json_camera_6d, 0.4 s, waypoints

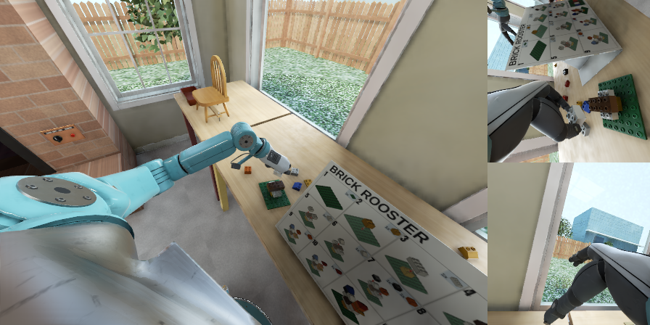R 601 133 248, 41 8 91, 87 -35 -36, 96, tips 15 -12 123, 21 106 124, 4 106 125. L 134 27 611, 27 26 93, -86 -37 35, 14, tips 13 -27 124, 15 -67 125, 6 -45 63. Base. Head 36 46. Camera 584, 0 -69 -72
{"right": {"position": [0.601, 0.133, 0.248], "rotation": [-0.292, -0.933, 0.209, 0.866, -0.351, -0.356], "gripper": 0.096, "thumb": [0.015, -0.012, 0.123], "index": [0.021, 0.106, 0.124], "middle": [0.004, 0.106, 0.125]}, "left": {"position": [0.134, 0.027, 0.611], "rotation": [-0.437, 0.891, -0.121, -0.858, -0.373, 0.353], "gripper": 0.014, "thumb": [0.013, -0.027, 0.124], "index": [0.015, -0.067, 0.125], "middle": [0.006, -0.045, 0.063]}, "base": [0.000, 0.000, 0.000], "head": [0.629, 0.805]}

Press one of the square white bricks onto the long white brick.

{"right": {"position": [0.601, 0.133, 0.248], "rotation": [-0.292, -0.933, 0.209, 0.866, -0.351, -0.356], "gripper": 0.096, "thumb": [0.015, -0.012, 0.123], "index": [0.021, 0.106, 0.124], "middle": [0.004, 0.106, 0.125]}, "left": {"position": [0.135, 0.059, 0.600], "rotation": [-0.099, 0.974, -0.203, -0.994, -0.087, 0.067], "gripper": 0.000, "thumb": [0.015, -0.045, 0.119], "index": [0.017, -0.051, 0.120], "middle": [0.006, -0.045, 0.063]}, "base": [0.000, 0.000, 0.000], "head": [0.629, 0.805]}
